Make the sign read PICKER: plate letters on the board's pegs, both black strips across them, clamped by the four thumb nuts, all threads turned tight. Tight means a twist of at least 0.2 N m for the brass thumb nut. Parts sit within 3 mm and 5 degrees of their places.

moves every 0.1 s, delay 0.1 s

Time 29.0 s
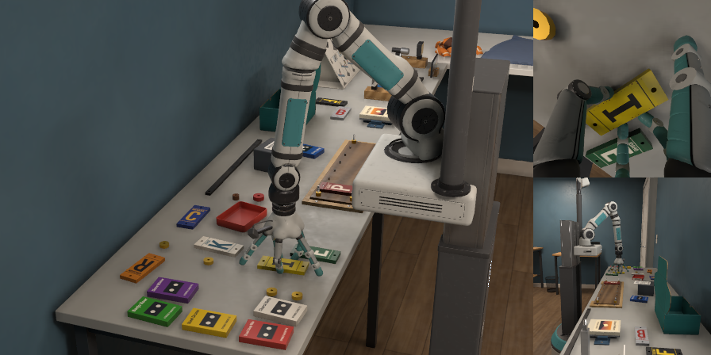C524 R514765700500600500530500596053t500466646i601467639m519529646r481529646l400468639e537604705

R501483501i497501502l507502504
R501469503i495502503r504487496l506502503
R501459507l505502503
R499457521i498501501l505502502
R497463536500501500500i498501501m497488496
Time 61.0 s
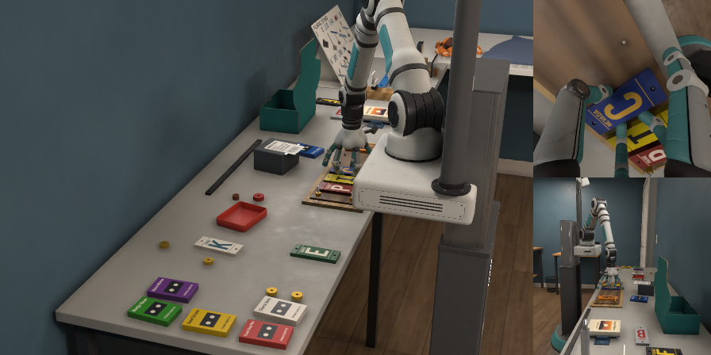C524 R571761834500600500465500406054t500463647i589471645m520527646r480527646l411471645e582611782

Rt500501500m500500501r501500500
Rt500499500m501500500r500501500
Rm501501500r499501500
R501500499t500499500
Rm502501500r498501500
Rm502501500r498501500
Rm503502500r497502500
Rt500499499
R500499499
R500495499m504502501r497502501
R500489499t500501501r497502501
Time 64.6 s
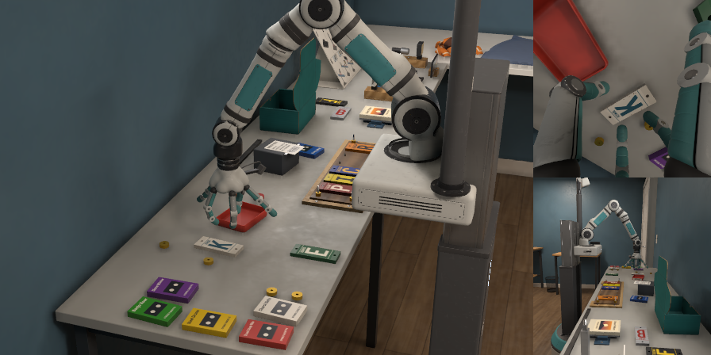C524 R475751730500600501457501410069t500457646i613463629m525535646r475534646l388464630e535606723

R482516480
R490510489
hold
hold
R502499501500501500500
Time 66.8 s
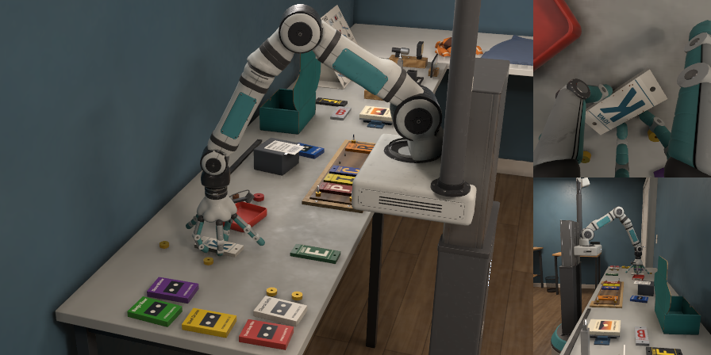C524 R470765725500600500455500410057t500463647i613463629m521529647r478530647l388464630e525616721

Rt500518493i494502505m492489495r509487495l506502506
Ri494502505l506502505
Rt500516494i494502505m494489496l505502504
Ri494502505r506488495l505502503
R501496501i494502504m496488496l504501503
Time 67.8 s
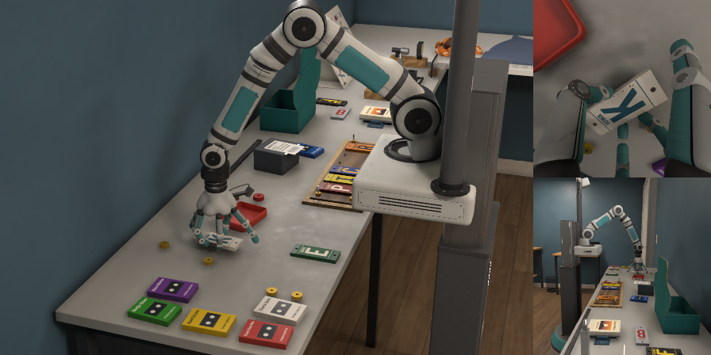C524 R470758725500600500455500411052t500466646i595469642m519528645r481529646l403468642e530610721

R501467501i496502502m497488496l502501501
R501475501i497501502r504487495l503501501
R501485500
R501493500i498501501r503487496l503501501
Ri499500500l503501501
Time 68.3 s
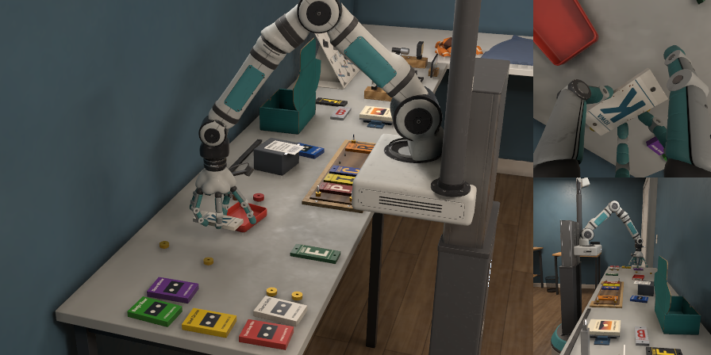C524 R470745725500600500455500411052t500466646i590471645m519528645r481528646l408470644e536604721

R501499501
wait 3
R502499501
Rm498488496r502486496
hold
R501499501
hold
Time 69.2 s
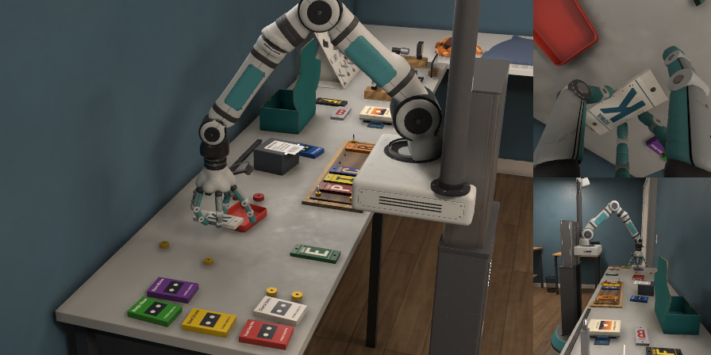C524 R470745725500600500455500410052t500465646i589471645m519528645r480528646l411471645e536604721

hold
B498496500
B496488500
B493478500
Rm499487496r502486495 B490470500
B487462500
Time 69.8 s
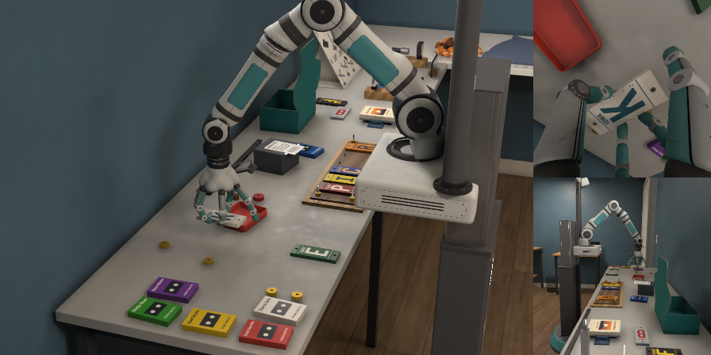C524 R474745730500600500455500410052t500465646i589471645m519528645r480528646l411471645e542604728

B484455500
B482450501
B481445501
B480441500
Rt500517493r501486496 B479439500
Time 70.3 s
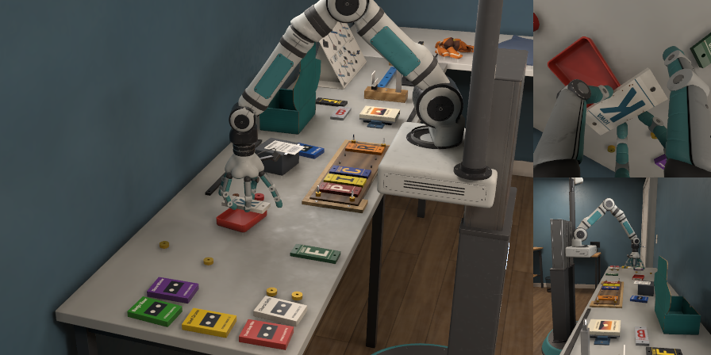C524 R493745752500600500456500410052t500465647i589471645m519528645r480528646l411471645e561604751

B478438500
B478437500
B478438500
B479440501
B481444501
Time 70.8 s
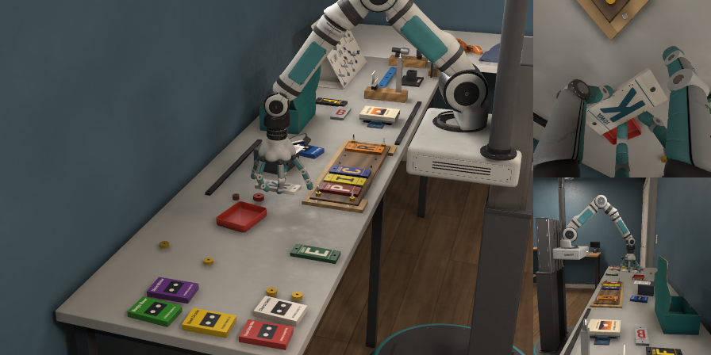C524 R516745780500600500456500410052t500465647i589471645m519528645r480527646l411471645e584604778

R501499500m500487497r500486496 B482449500
B484455500
B486461500
B489468500
B492476500
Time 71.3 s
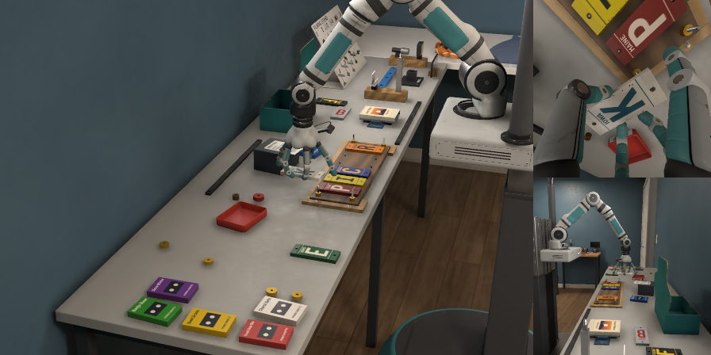C524 R534745802500600499456500410052t500465647i589471645m519527646r480527646l411471645e600604798

B495485500
hold
hold
hold
hold
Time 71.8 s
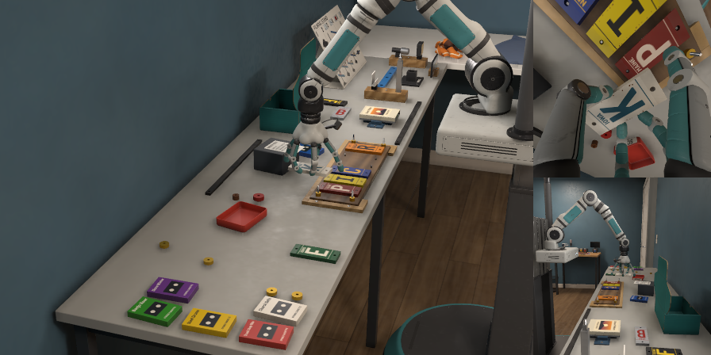C524 R537745805500600500456500410052t500465647i589471645m519527646r480527646l411471645e602604801

Rm501487496
hold
hold
hold
R509499509
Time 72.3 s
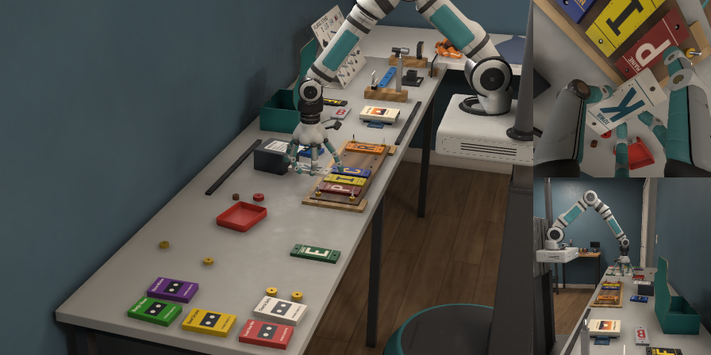C524 R537745805500600500456500410052t500465647i589471645m520527646r480527646l411471645e603604801

R517499519
R526498531500499500500
R534498539500497500500
R539499544500497500500
R541499547501497500500
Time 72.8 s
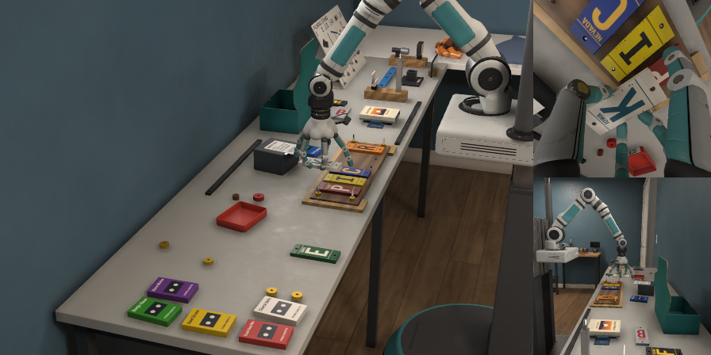C524 R550745819500600499458499409052t500465647i589471645m520527646r480527646l411471645e610599809

R542499548501497500500
R541499547500497500500m502487496r499486496
R539499544500498500500
R535499541501498500500
R528500532501498499500
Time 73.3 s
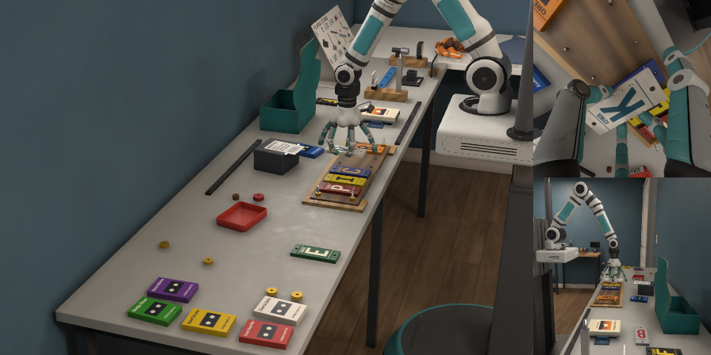C524 R571744844499600499463499407052t500465647i589471645m520527646r480527646l411471645e620595820

R519500521
R510499511501499500500
hold
hold
hold
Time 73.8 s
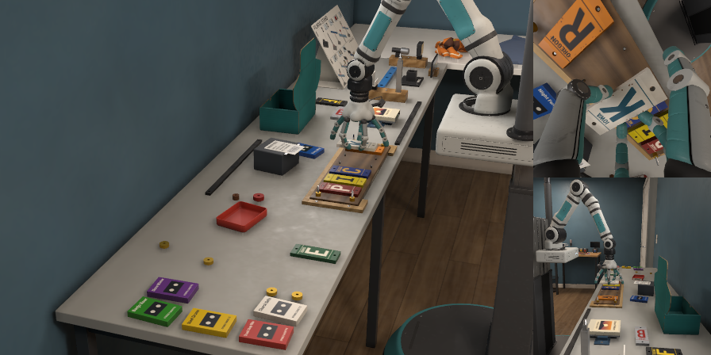C524 R578745852500600500465500406052t500465647i589471645m520527646r480527646l411471645e623595823

hold
hold
R500499499
hold
hold
hold
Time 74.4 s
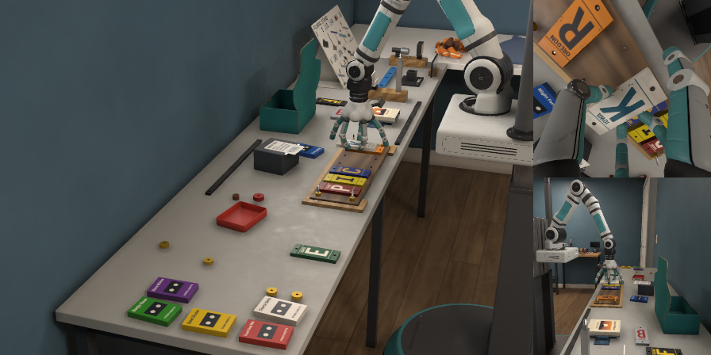C524 R578745851500600500465500406052t500465647i589471645m520527646r480527646l411471645e622595823

R500509499
R499519497t500518492r498486496
R499526496
R499527497500500500500
R500522498
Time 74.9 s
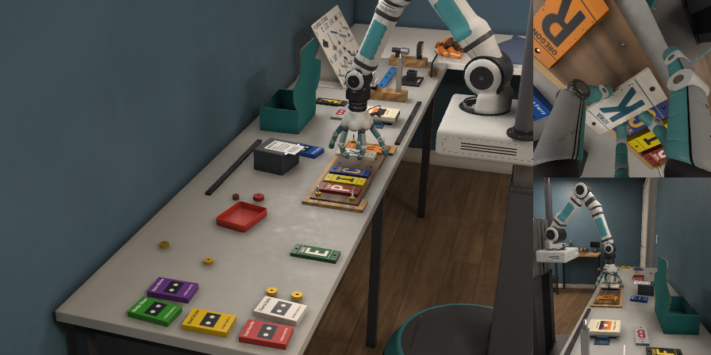C524 R577755850500600500465500406052t500464646i589471645m520527646r479527646l411471645e615601827

R501514499
R501510500
R501508500
R501505500
hold
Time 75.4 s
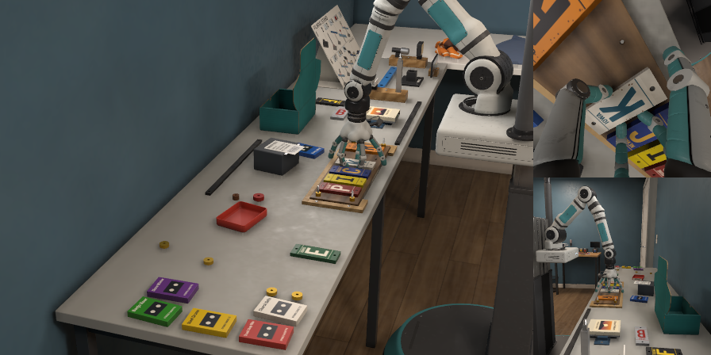C524 R577761850500600500465500406052t500464646i589471645m520526645r479526646l411471645e611604829

hold
Rt500510497m500495499r500495499
Rt500501500m500500501r501500500
R501500500t500499500m500501500r499500500
Rm501501500r499501500
Rt500499500r498501500
Ri502500499m502502500r498502500l498500499
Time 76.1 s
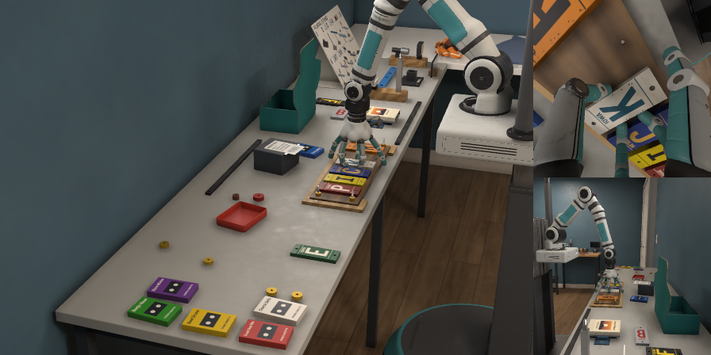C524 R577761850500600500465500406054t500461647i590471645m520527645r480527645l410471644e611604829

Rr497502500
Rm502503500
R501496499m503503501r496502501
R501490499r496503501
R500479495t500497499m504505501r496504501
R497468488t500496499i510497494m503505500r497505500l491497495
R493468474t500496500i513496492r499505501l485495491
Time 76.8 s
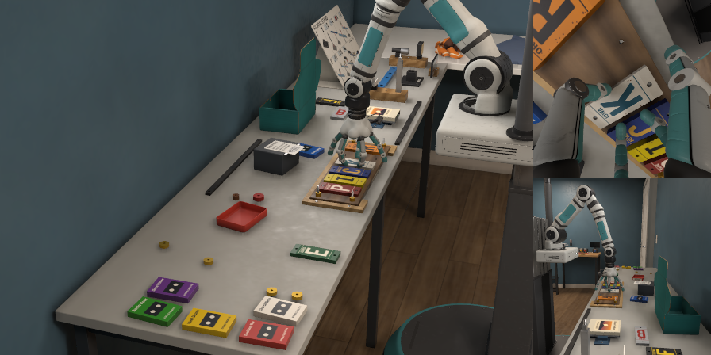C524 R577754848500600500464500407063t500460646i591470644m523531646r476530646l409471644e616599824

R488476457i513496492m501503500
R485487444i511496492l490496493
R483495440499500500500i509497493r500501500l492497494
R483499440i507497494l493498494
R483499440
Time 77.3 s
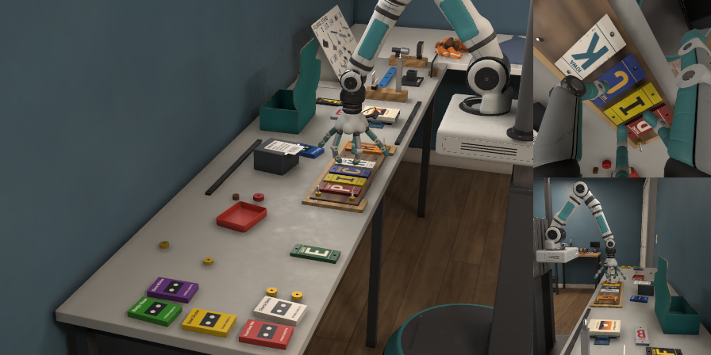C524 R568746822500600501464501407070t500457647i609465632m525534646r475535647l391464632e616594807

R483499439499500500500
R483500439i501500499
R483500440i501500499l499499499
R483499440
R483499440
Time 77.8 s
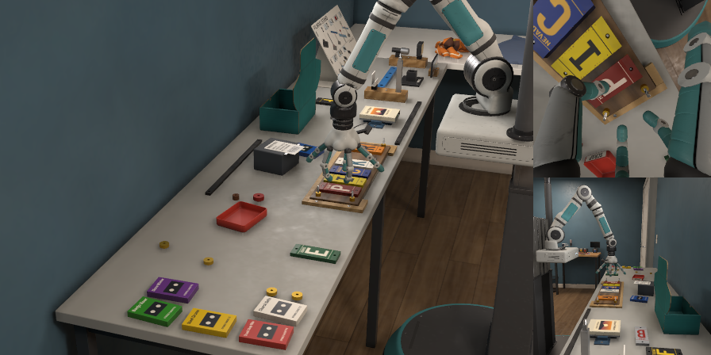C524 R557745786500600501464501407070t500457647i612463629m525534646r475535647l387463629e612597791

R483500439
R483500439
R483499440
R483499441
R483499440
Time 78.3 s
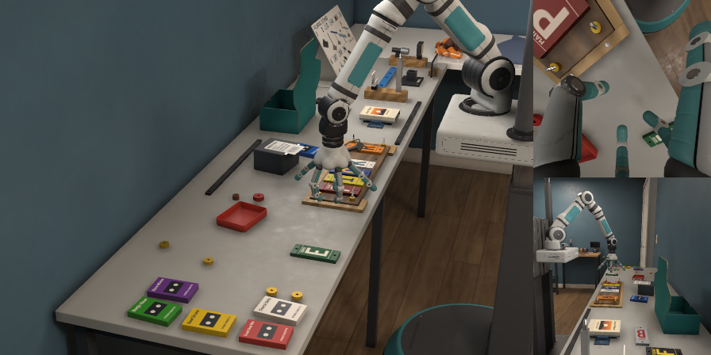C524 R548745756500600501464501407070t500457647i613463629m525534646r475535647l387463629e607604775

R483501440
R483505441
R484510444
R486516449
R489518459
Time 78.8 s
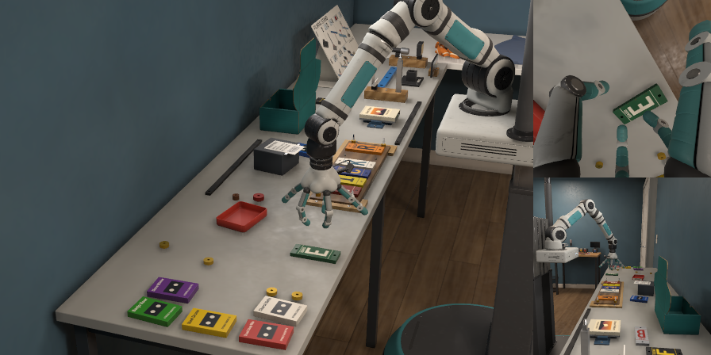C524 R537749724501600500464501407070t500457647i613463629m525534646r475535647l387463629e601618759

R493516472
R496510484
R499504495
R501500500
hold
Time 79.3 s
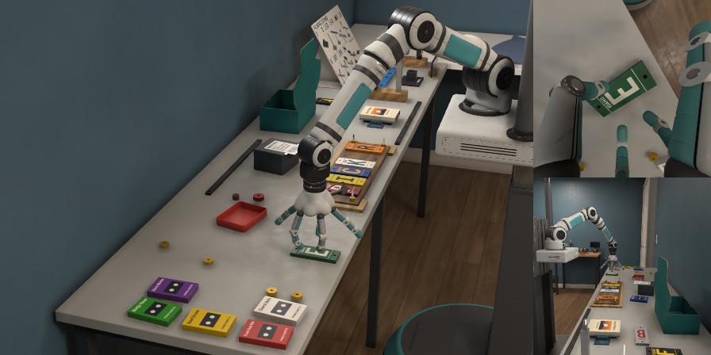C524 R534756712500600500464500407070t500457647i613463629m525534646r475535647l387463629e598625754

hold
R501499501500501500500
R501500501
R502506502
R504513503
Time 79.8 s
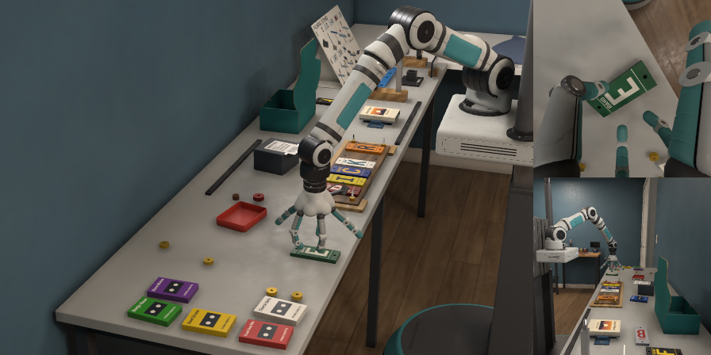C524 R534756713500600500463500407070t500457647i613463629m525534646r475535647l387463629e598626754

R504517503
R502517502t500502500m500500501r501498500
R501513501t500505500m498497501r503496500
R501509501t500505500r503496500
Rt500505500m497496500r503496500
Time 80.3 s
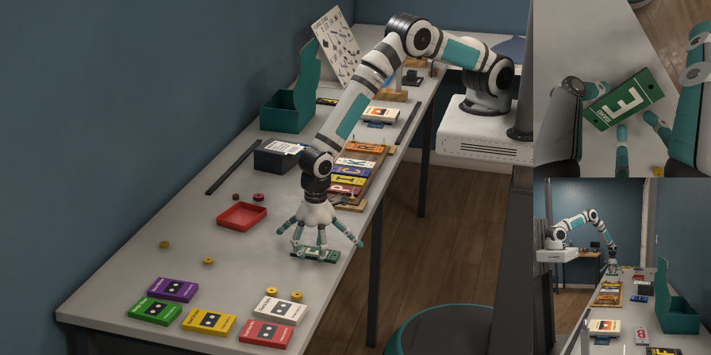C524 R535765713501600500464500407065t500460647i613463629m524533647r476533647l387463629e596630753

R501500501t500505500m497495500r503496500
Rt500505500m497496500r503496500
Rt500503500m497496500r503496500
Rt500503499m498498499r502497499
Rt500510496i496501504m495493497r505493497l504501503
Rt500516493i494502505m493489495r508489495l506502505
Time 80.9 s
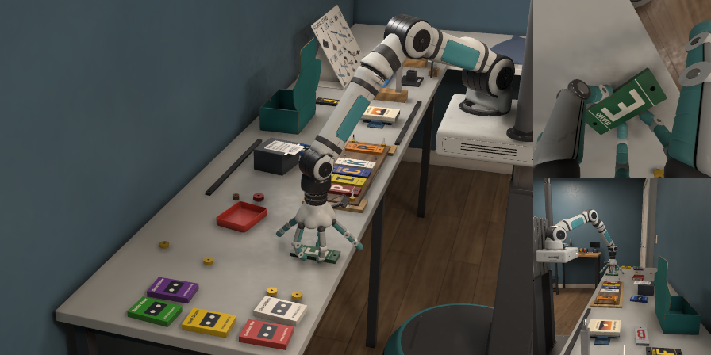C524 R535765713500600500464500407055t500464647i613463629m521529647r479529647l387463629e596630753

Rt500517493i494502505m492488495r508488495l506502505
Rt500517493i494502505m493487495r507487495l506502505
Ri494502505l506502505
Ri494502505m495487495l506502504
Ri494502504r505487495l506502504
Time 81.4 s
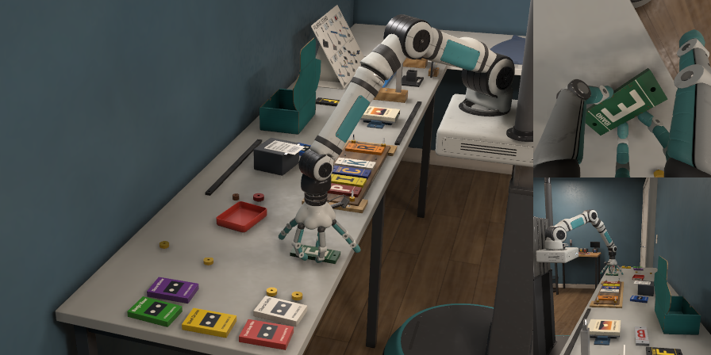C524 R535765713500600500464500407052t500466646i604466637m519528646r481528646l396466636e596630753

R501498500i494502504l506502504
R501492500l506503504
R501483501i495502503l506502504
R502469503500500501500m496487495l506502504
R504460508l506502503
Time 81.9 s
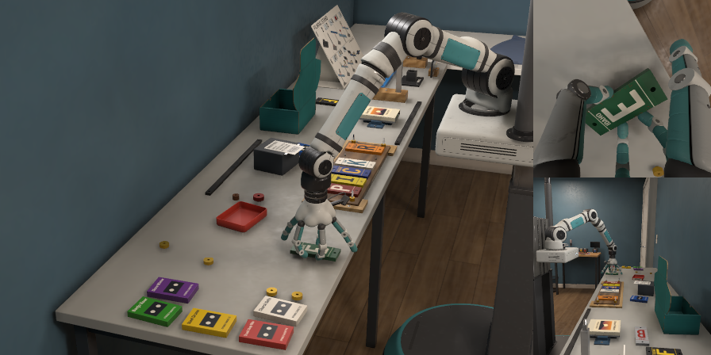C524 R535761714500600500464500407052t500466646i596469642m519528646r481528646l405469642e598625755

R507457521i497501501r504487495l505502503
R512462537
R515475549i497501501m496487495
R518489556i496501502l501500500
R519497558
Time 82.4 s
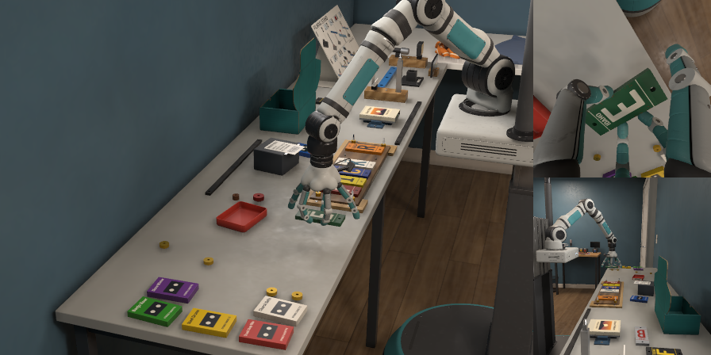C524 R541743731499600500464499407052t500466646i592470644m519528646r481528646l410471645e606607768

R519499558
R518499558m497486495r503486495
R518499559
R519499559
R519499559
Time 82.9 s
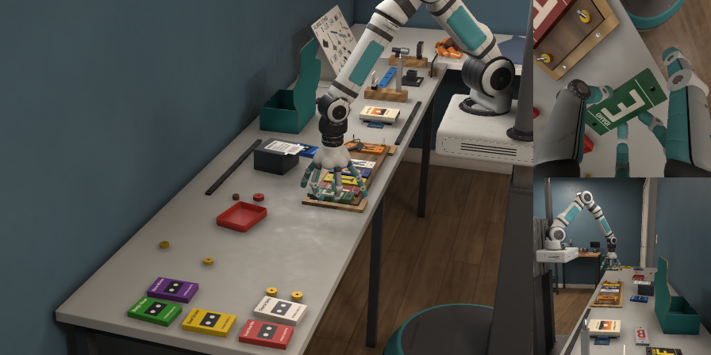C524 R552743766500600499464499407052t500465646i589471645m519528646r481528646l411471645e611598783

R519499558
R519499558
R518498558
R518499559
R519499559501499500500m498486495r502486495
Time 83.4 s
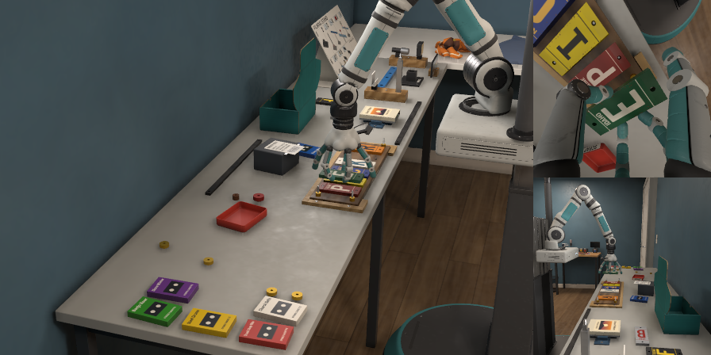C524 R561743795499600499464499407052t500465646i589471645m519528646r481528646l411471645e616593798

R518499559
R518499558
R518499558
R518499559
R518499560
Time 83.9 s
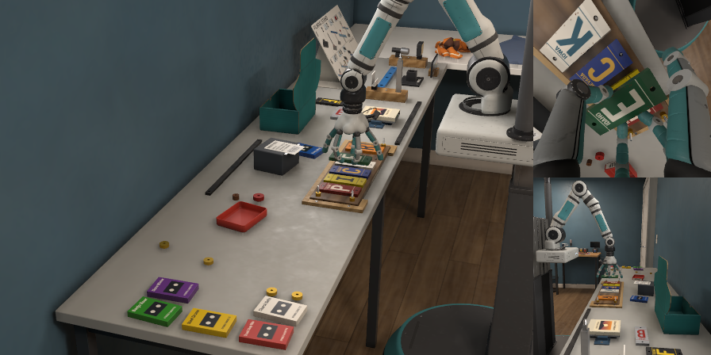C524 R571743827499600499465499407052t500465646i589471645m519527646r481527646l411471645e621592812

R518500559
R518501558
R517504555m499486496r501486496
R515507549
R511510537
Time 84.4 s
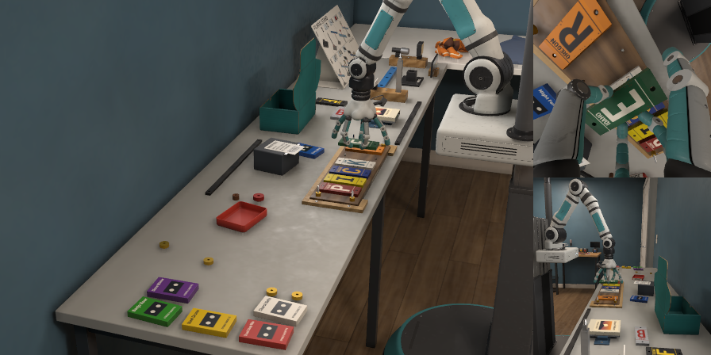C524 R581744857499600499464499407052t500465646i589471645m520527646r480527646l411471645e624595827

R507510525
R503506512
hold
hold
hold
